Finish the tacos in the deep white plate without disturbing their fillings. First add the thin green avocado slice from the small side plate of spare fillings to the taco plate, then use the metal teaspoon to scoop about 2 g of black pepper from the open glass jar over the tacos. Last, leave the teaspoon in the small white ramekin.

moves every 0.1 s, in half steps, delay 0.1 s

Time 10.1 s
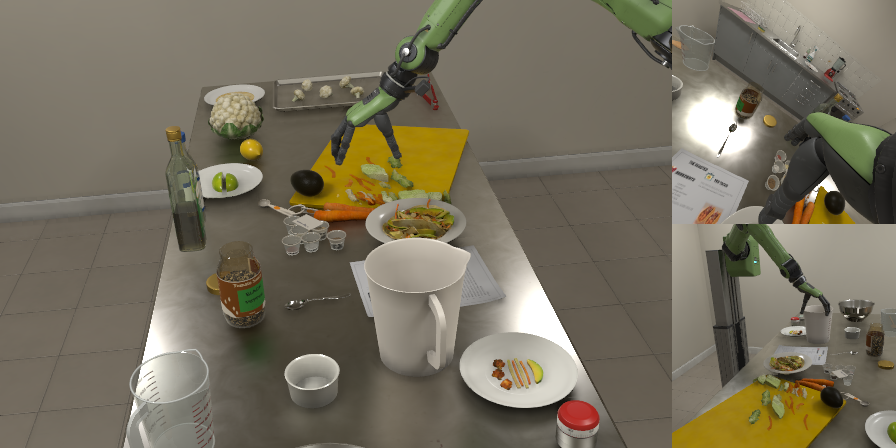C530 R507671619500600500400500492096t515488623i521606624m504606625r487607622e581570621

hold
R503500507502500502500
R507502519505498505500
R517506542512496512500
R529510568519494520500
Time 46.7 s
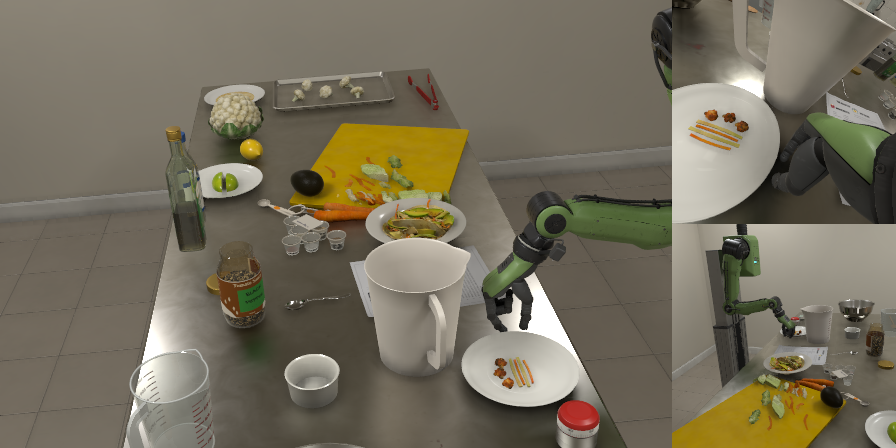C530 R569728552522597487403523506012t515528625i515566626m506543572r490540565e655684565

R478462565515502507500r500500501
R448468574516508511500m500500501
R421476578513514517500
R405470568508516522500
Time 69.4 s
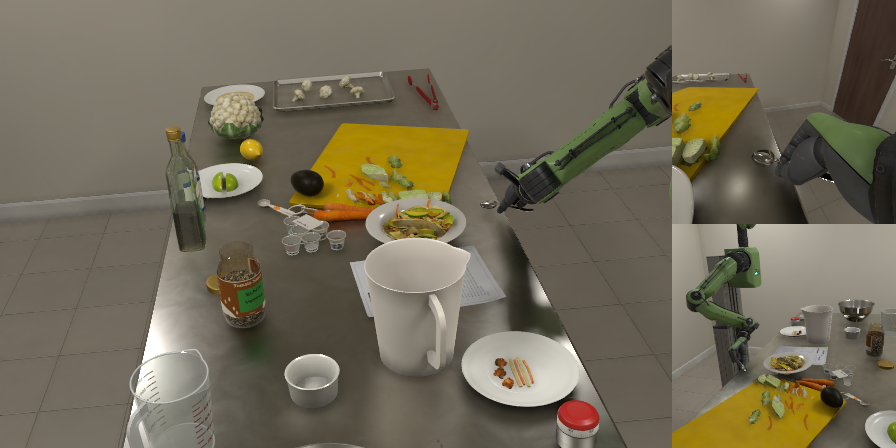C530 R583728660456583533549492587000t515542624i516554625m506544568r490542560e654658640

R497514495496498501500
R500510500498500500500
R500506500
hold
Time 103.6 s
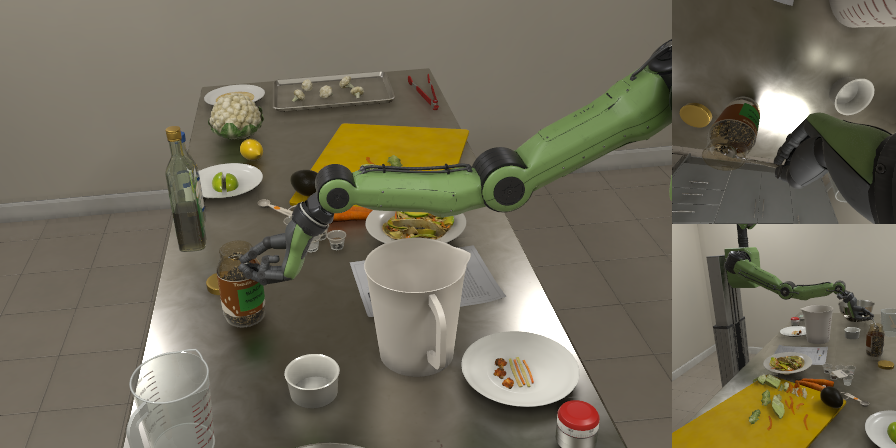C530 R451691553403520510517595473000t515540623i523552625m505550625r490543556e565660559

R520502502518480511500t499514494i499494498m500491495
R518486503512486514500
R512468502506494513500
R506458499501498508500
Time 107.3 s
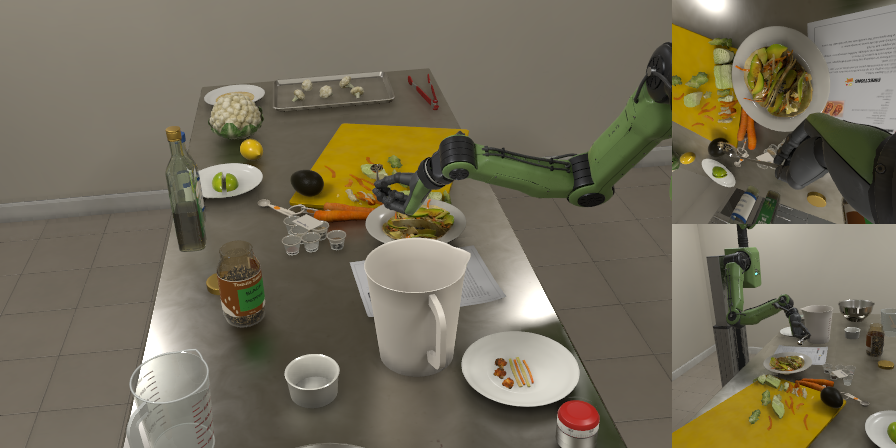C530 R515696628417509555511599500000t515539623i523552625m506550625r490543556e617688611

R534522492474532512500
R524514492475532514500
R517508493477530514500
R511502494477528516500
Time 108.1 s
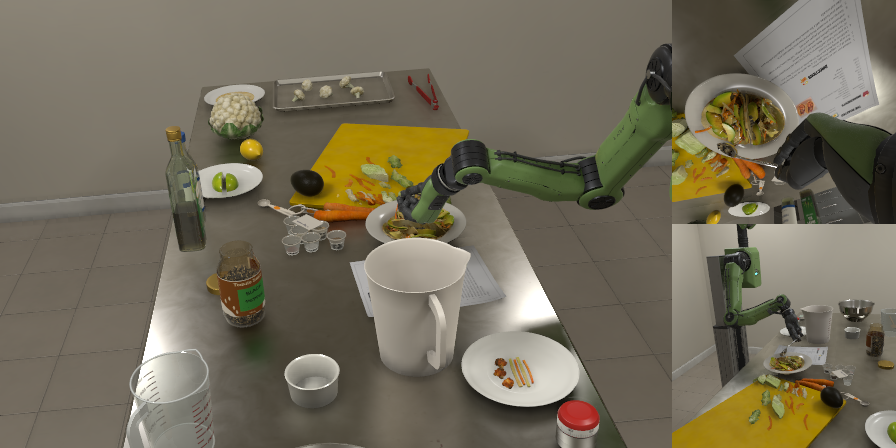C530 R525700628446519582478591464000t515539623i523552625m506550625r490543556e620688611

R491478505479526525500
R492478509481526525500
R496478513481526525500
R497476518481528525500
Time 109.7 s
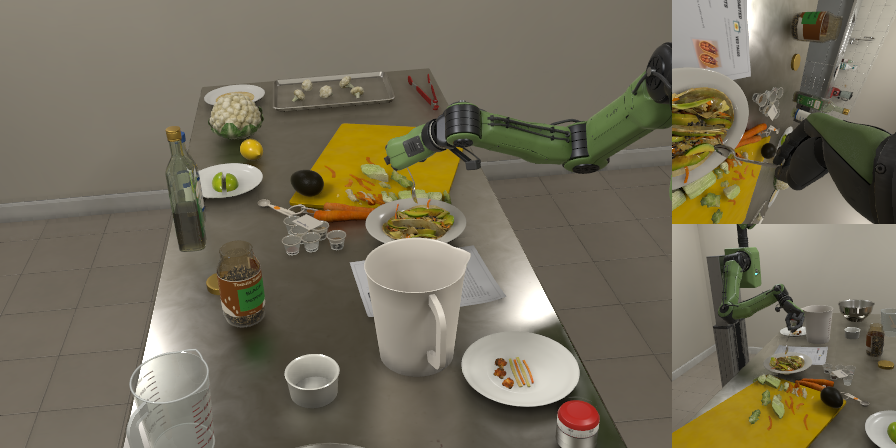C530 R526684643494549587404522481000t515539623i524551625m506550625r490543556e617675627

R501494506494508509500
hold
R500498502
R500498500
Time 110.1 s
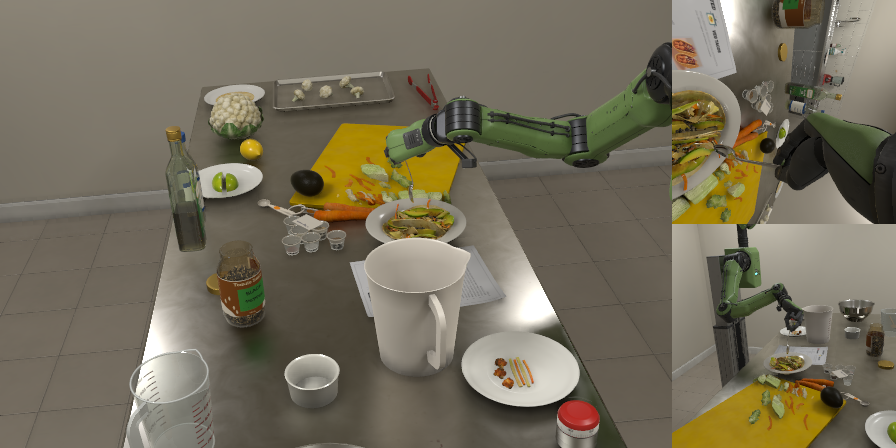C530 R526683645496552585402516486000t515539623i524551625m506550625r490543556e617674628

Rt501515495
hold
hold
hold
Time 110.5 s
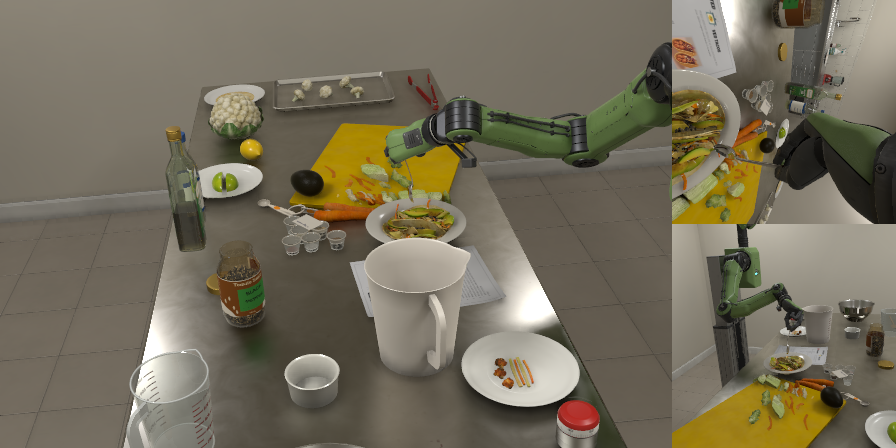C530 R526683645496552586402516486000t515539624i524552625m506550625r490543556e617674628

hold
R496496501497504504500
R489492504493508505500
R479488506486516512500
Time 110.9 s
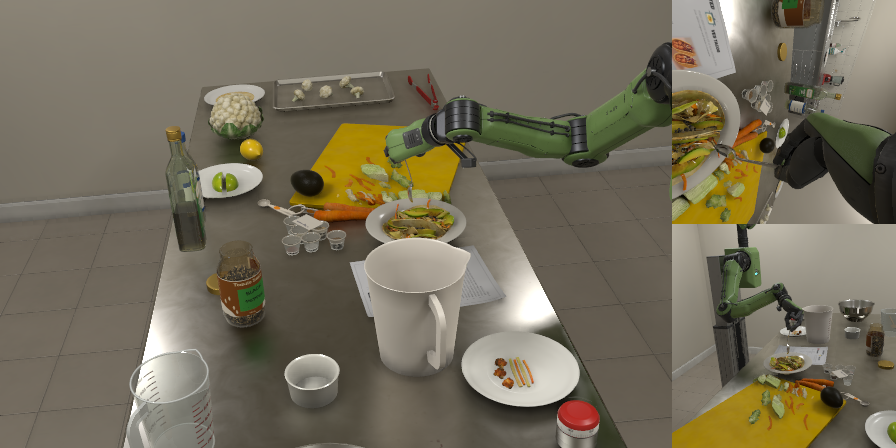C530 R526683645496552585402515486000t515539624i524552625m506550625r490543556e617674628

R466484508476524518500
R456488506468532521500
R451494500462536520500
R449504489458538517500
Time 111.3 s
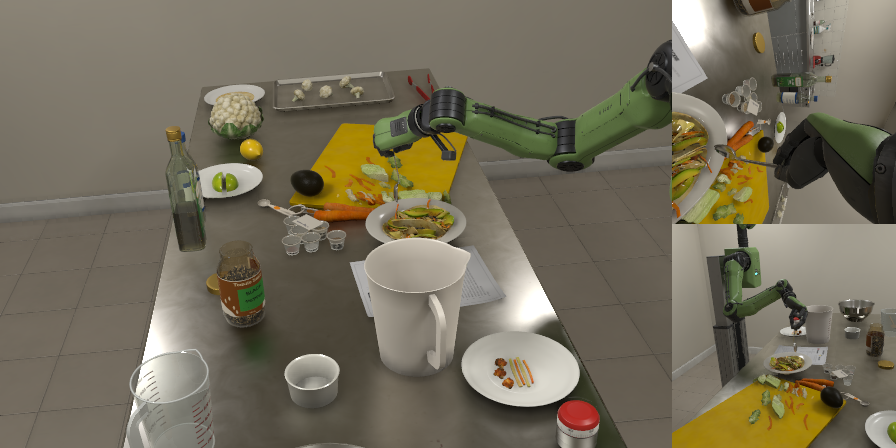C530 R518681646505569572400501506000t515539624i524552625m506550625r490543556e604674621

R449514479455538514500
R449520465453536512500
R448524452454536510500
R446528438452536508500
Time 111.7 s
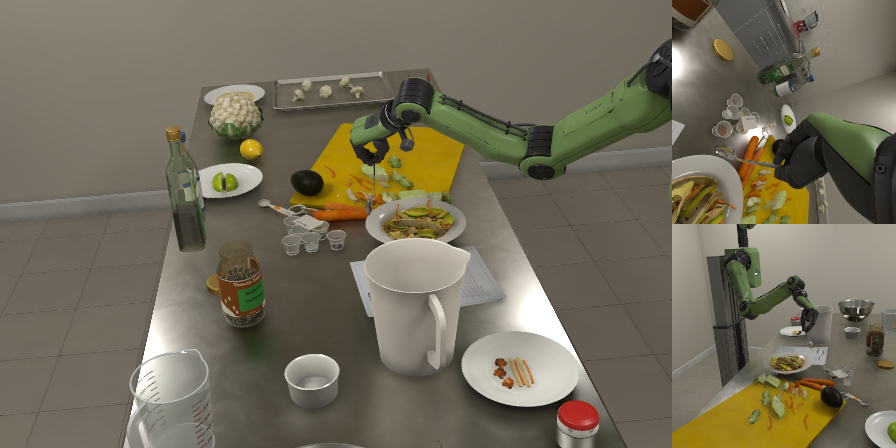C530 R508684641513588547405497530000t515539624i524552625m506550625r490543556e592672613

R443530423453536504500
R443528409455532500500
R447522399458530497500
R452518394460528495500
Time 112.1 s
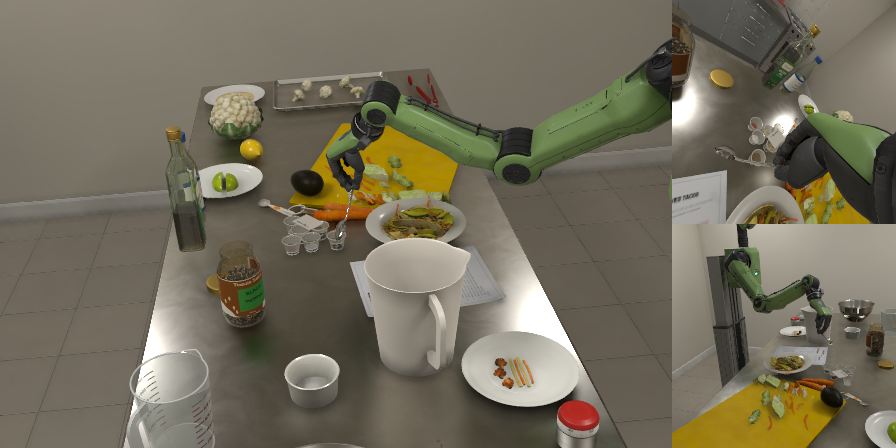C530 R497691623518598509416510553000t515539624i524552625m506550625r490543556e577667600

R456514391465526494500
R463510388469524490500
R470506385471522489500
R476502382476520488500
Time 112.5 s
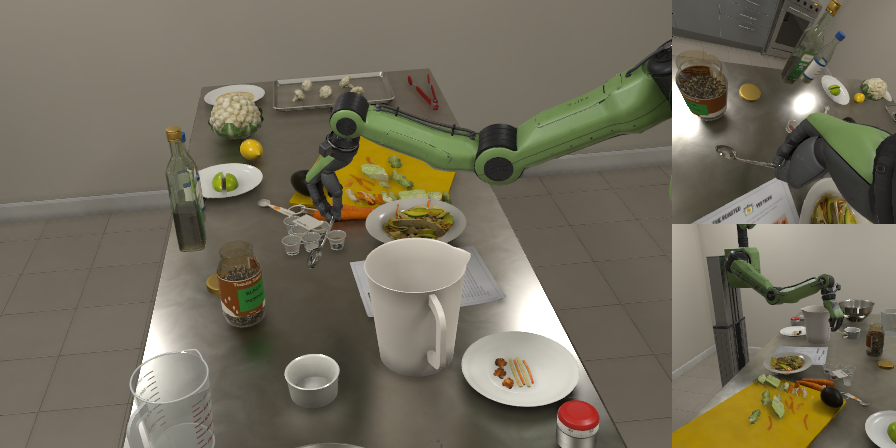C530 R487694596523594476431533564000t515539624i524552625m506550625r490543556e564656583

R480500381478520488500
R487498380482518487500
R495496379484516485500
R503494379487516483500
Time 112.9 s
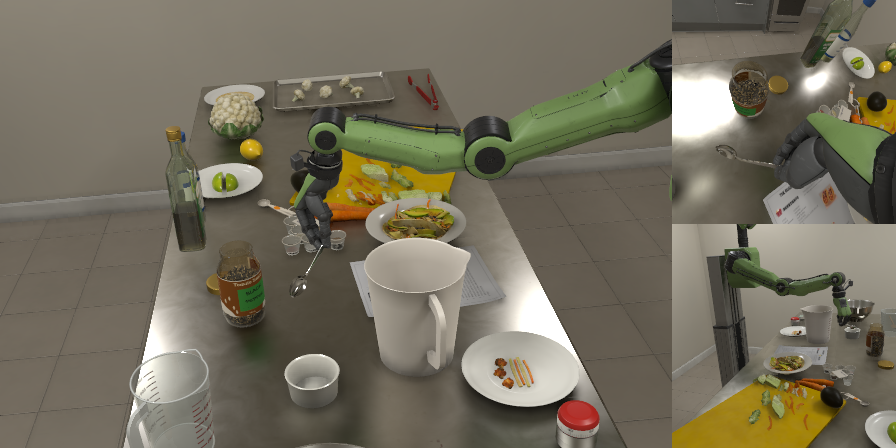C530 R483694569527586458445550567000t515539624i524552625m506550625r490543556e558646570

R509494380489516482500
R518494385493514483500
R525492395497512483500
R522494419498510487500
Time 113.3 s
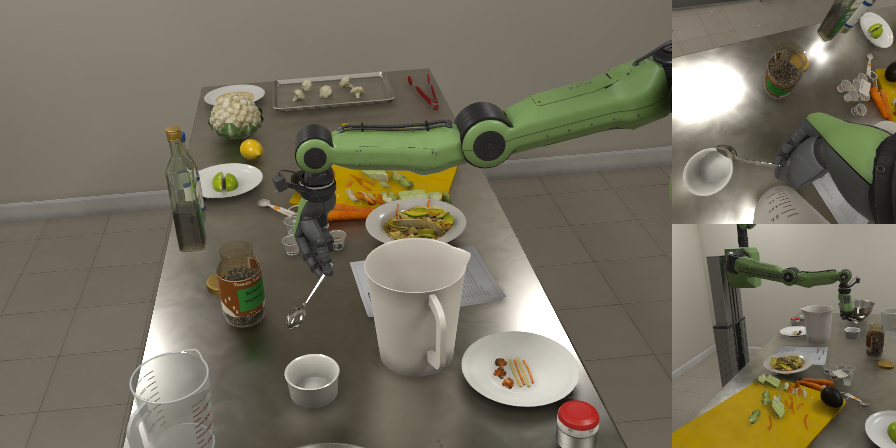C530 R486693547532580449458560568000t516539624i524552625m506550625r490543556e555637561

R518494444499508492500e495462469
R513498470501504494500e499478484
R509498485
R505502497500500498500e500508498
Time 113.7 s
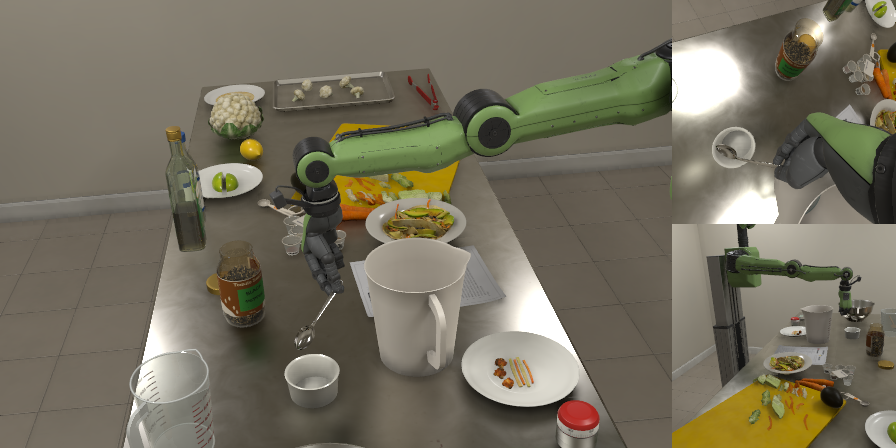C530 R490692533535577447467563570000t516539624i524552625m506550625r490543556e555629554

R500500500
hold
hold
hold
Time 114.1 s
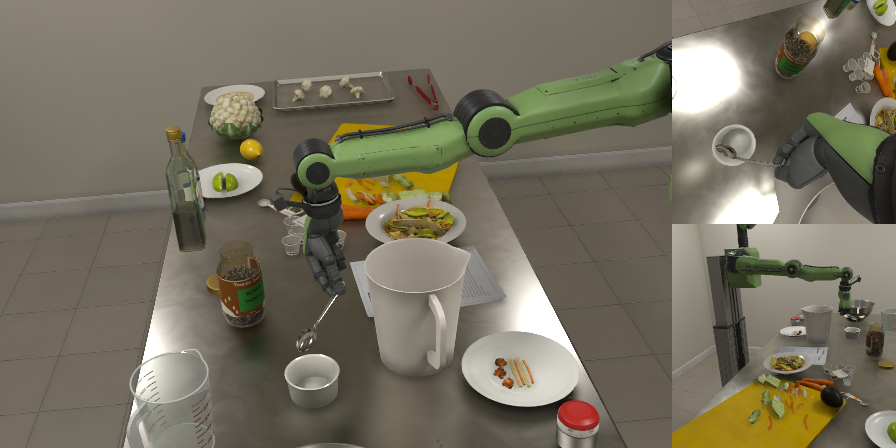C530 R490692533535577447467564570000t516539624i524552625m506550625r490543556e555629553

hold
hold
hold
hold
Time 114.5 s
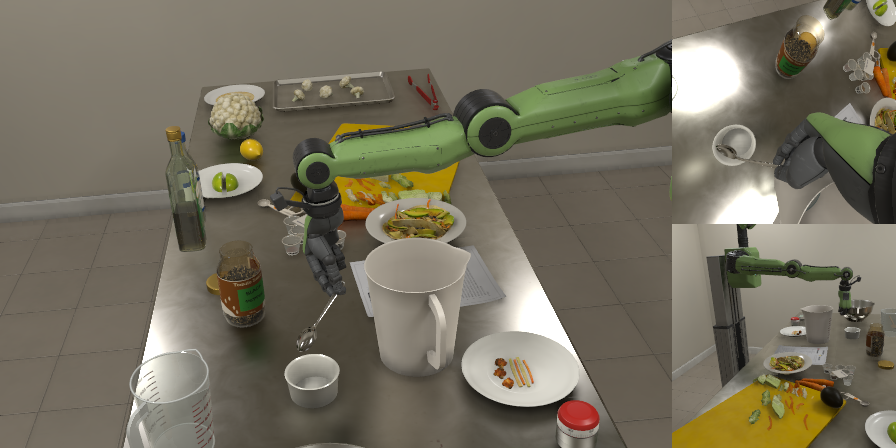C530 R490692533536577447467564570000t516539624i524552625m506550625r490543556e555629553

hold
hold
hold
hold
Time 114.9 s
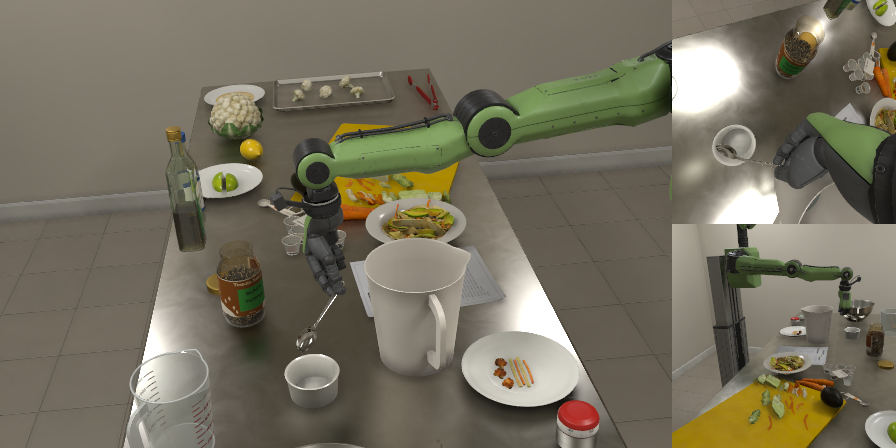C530 R490692533536577447467564570000t516539624i524552625m506550625r490543556e555629553

hold
hold
hold
hold
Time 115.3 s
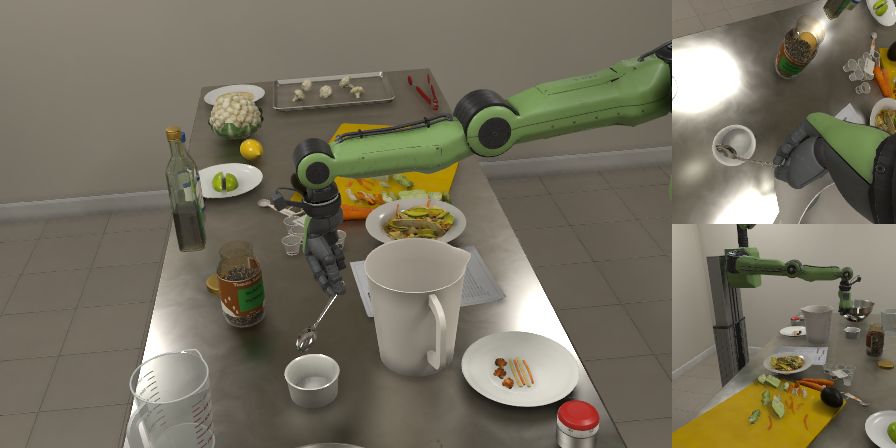C530 R490692533536577447467564570000t516539624i524552625m506550625r490543556e555629553

hold
hold
hold
hold
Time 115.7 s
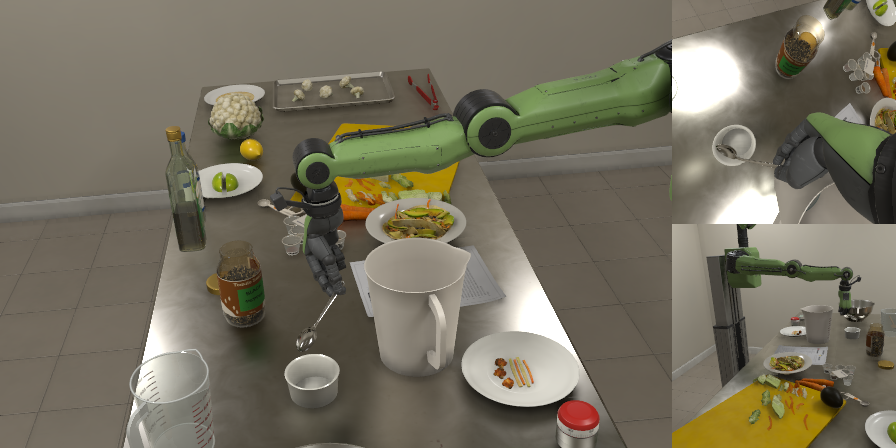C530 R490692533536577447467564570000t516539624i524552625m506550625r490543556e555629553

hold
hold
hold
hold
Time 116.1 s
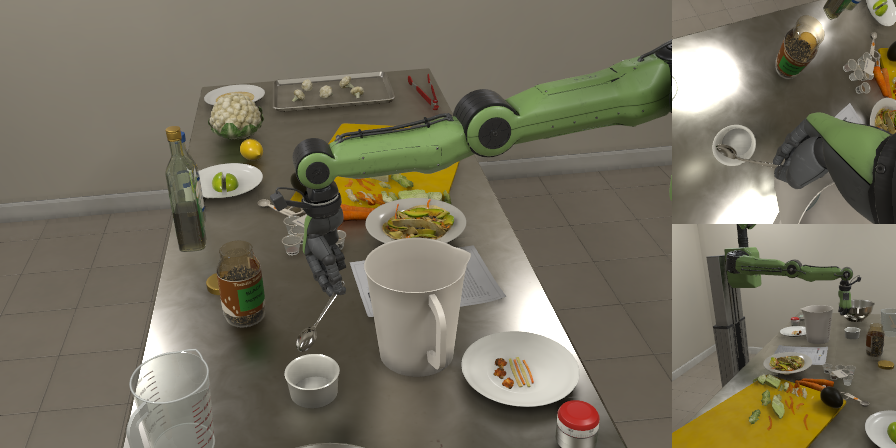C530 R490692533536577447467564570000t516539624i524552625m506550625r490543556e555629553

hold
hold
hold
hold
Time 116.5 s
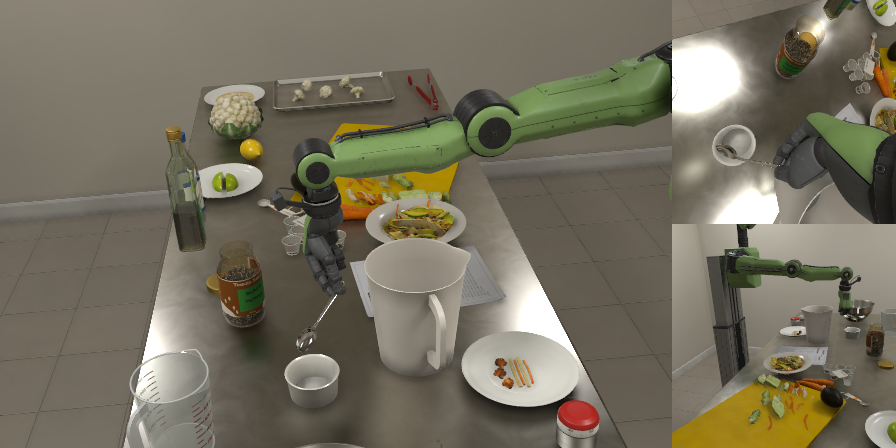C530 R490692533536577447467564570000t516539624i524552625m506550625r490543556e555629553

hold
R500506498e500512500
R500520498e500524500
R500536500e500538500
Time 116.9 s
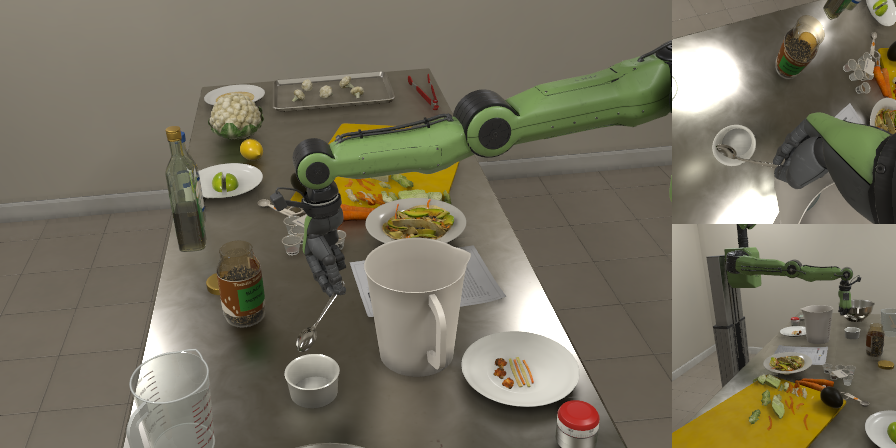C530 R490693532536577447467564570000t516539624i524552625m506550625r490543556e555631553

R498546500e500548500
R500554500e500552500
R500556500e500552500
R500554500e500550500
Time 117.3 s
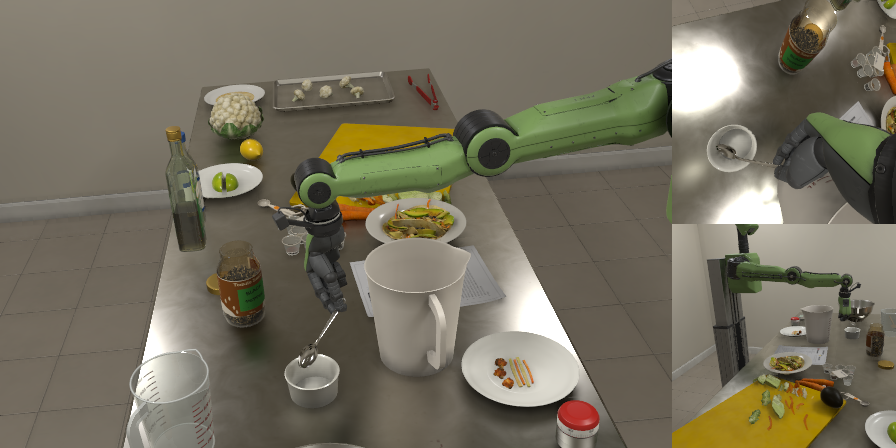C530 R490704533535577447467564570000t516539624i524552625m506550625r490543556e555642553

R500548500e500548500
R500544500e500546500
R498538500e500544500
R498528500e500540500
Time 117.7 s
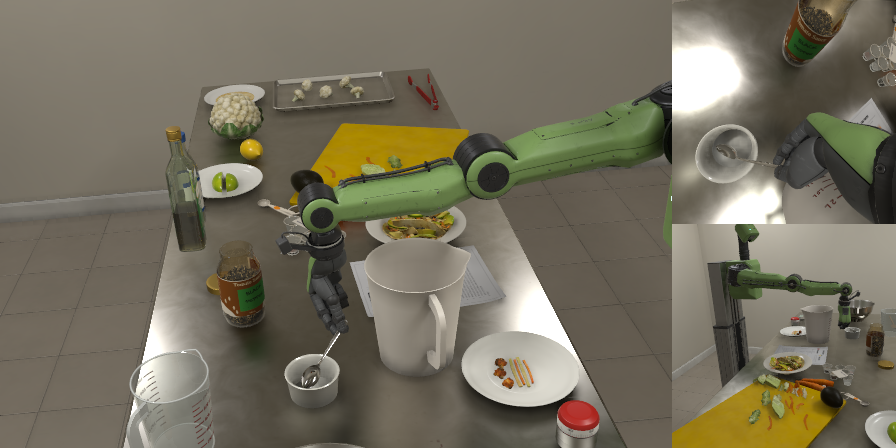C530 R490715533535577447467564570000t516539624i524552625m506550625r490543556e555652553

R500514500
Rt500516494m499493496
hold
hold
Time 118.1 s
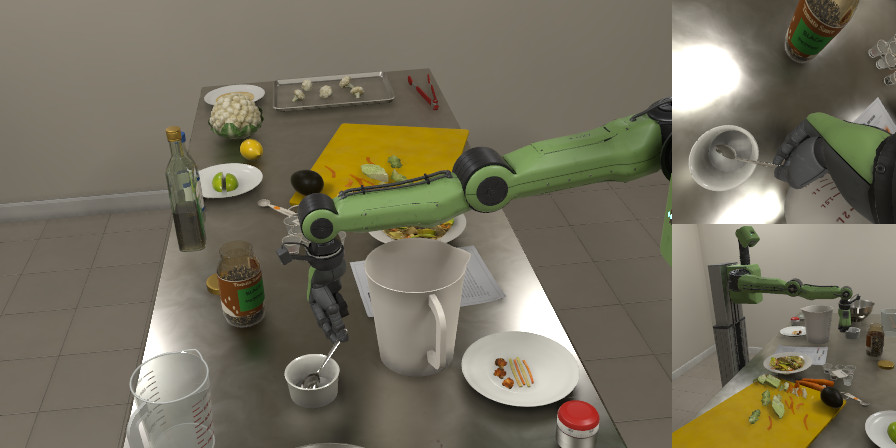C530 R490717533536577447467564570000t516539624i524552625m506550625r490543556e555654553

hold
Rm500491496
hold
hold
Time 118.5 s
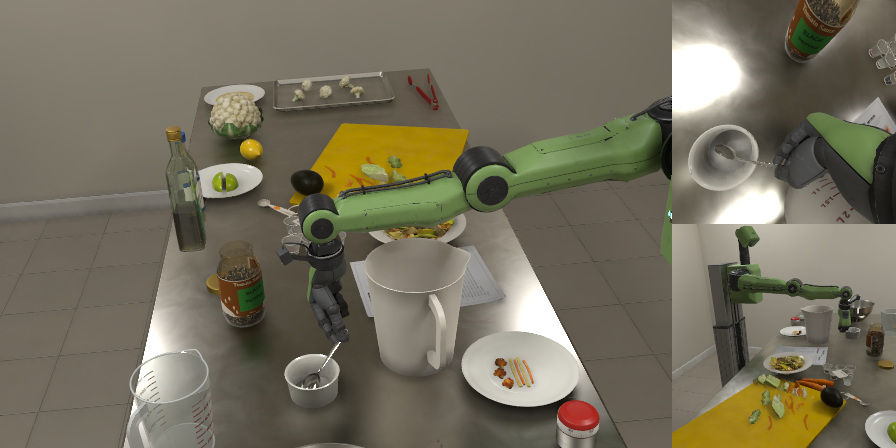C530 R490717533536577447467564570000t515539624i524552625m506550626r490543556e555654553

hold
hold
hold
hold
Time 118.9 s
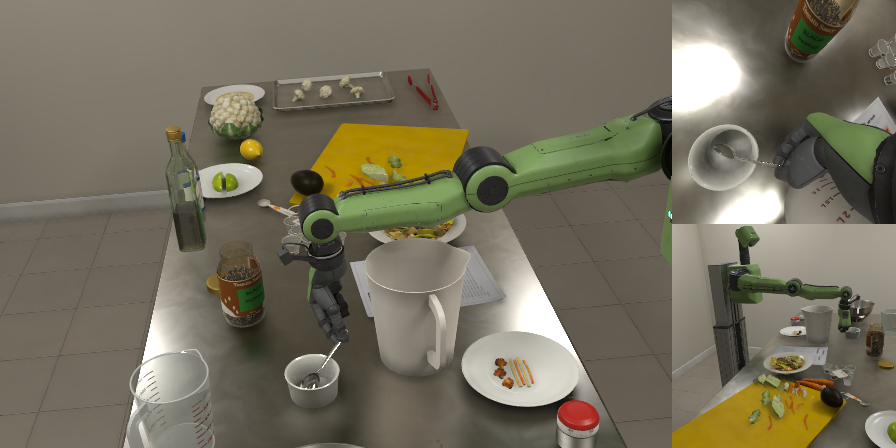C530 R490717533536577447467564570000t515539624i524552625m507550626r490543556e555654553

hold
hold
hold
hold
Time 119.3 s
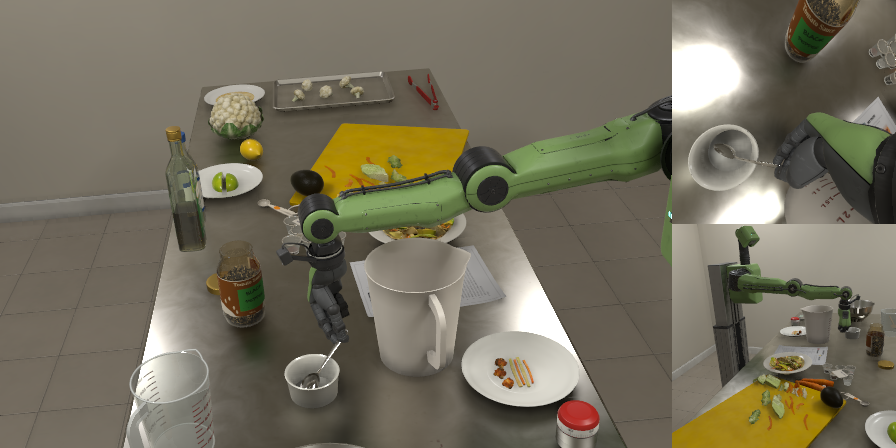C530 R490717533536577447467564570000t515539624i524552625m507550626r490543556e555654553

hold
hold
hold
hold
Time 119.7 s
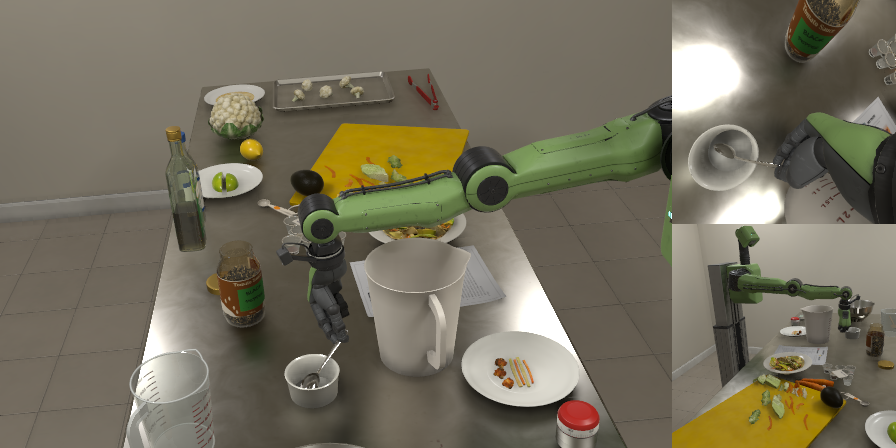C530 R490717533536577447467564570000t515539624i524552625m507550626r490543556e555654553

hold
hold
hold
hold
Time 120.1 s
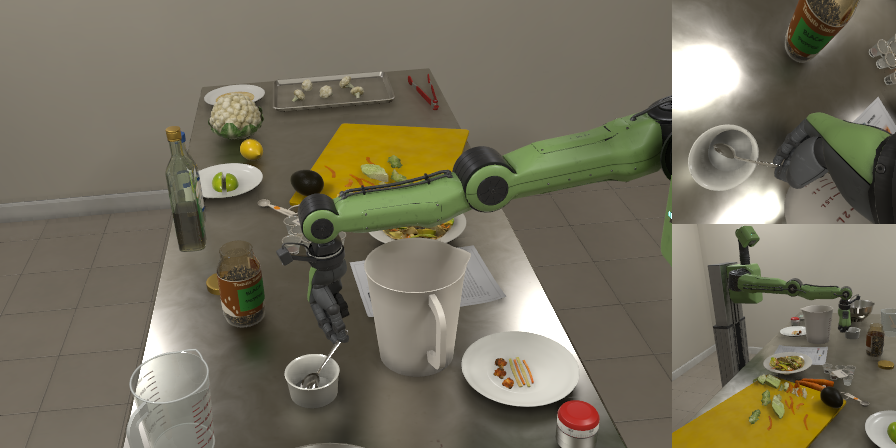C530 R490717533536577447467564570000t515539624i524552625m507550626r490543556e555654553

hold
hold
hold
hold
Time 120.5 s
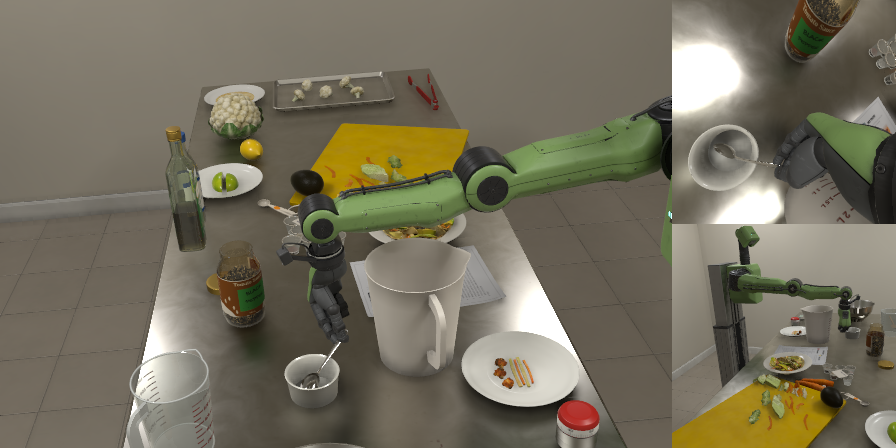C530 R490717533536577447467564570000t515539624i524552625m507550626r490543556e555654553

hold
hold
hold
hold
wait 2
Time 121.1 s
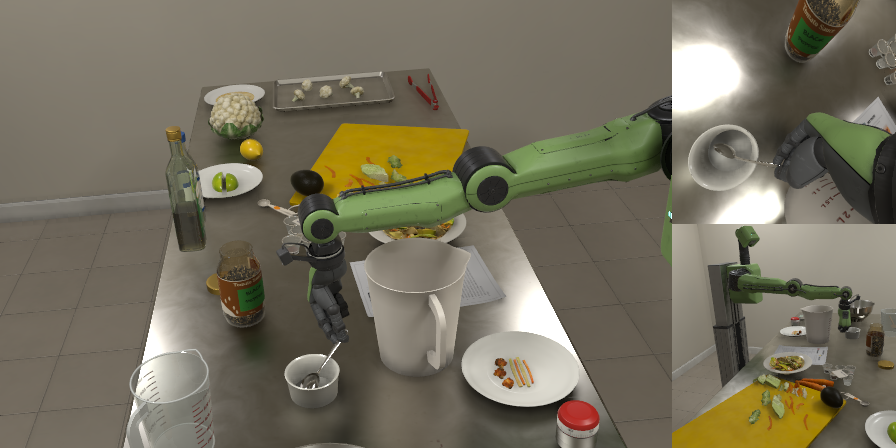C530 R490717533536577447467564570000t515539624i524552625m507550626r490543556e555654553

hold
hold
hold
Rt501516494i498494498m498491494
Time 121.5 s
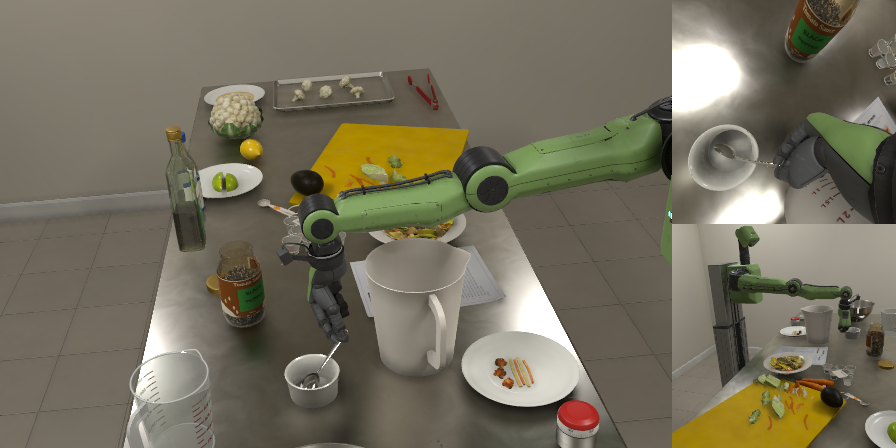C530 R490717533536577447467564570000t515539624i524552625m507550626r490543556e555654553

hold
hold
hold
R500500500t501515494i498493497m500490494
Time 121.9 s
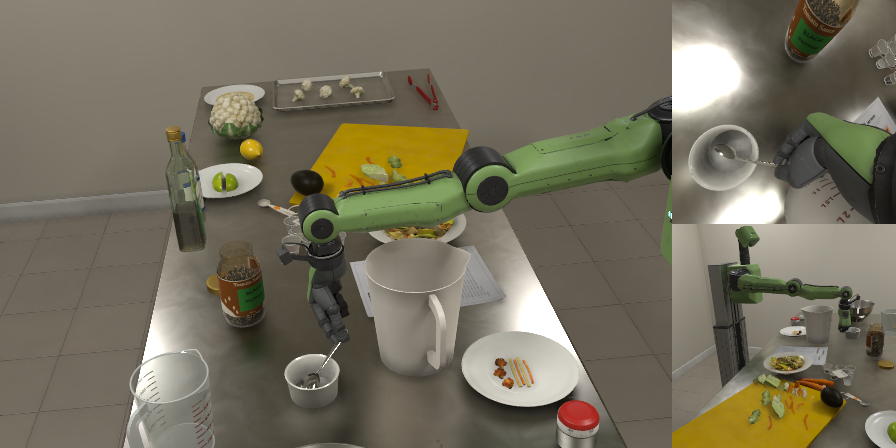C530 R490717533536577447467564570000t516540624i524552625m505550625r490543556e555654553

hold
hold
Rm503490494
hold
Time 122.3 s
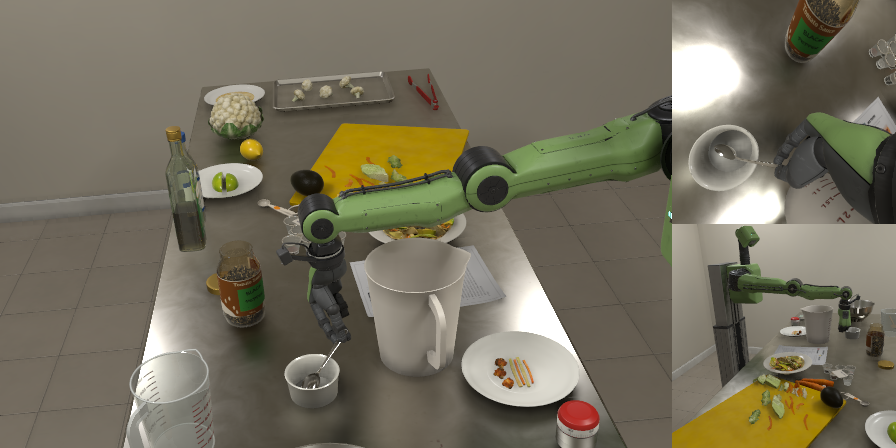C530 R490717533535577447467563570000t516540623i523552625m502549624r490543556e555654553

hold
Rt500515494m501491495
hold
Rt499515494m499492496
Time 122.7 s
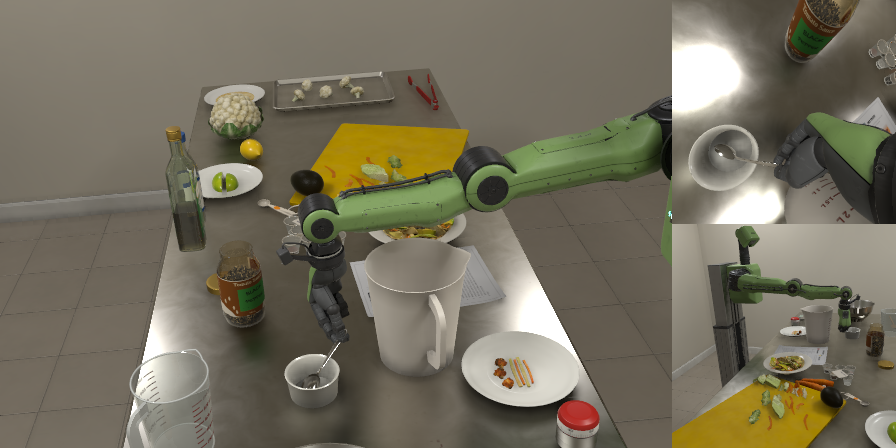C530 R490717533535577447467564570000t517540624i523552625m507549625r490543556e555654553

Rt498515494m498494497
hold
Rt498515494m499492495
hold
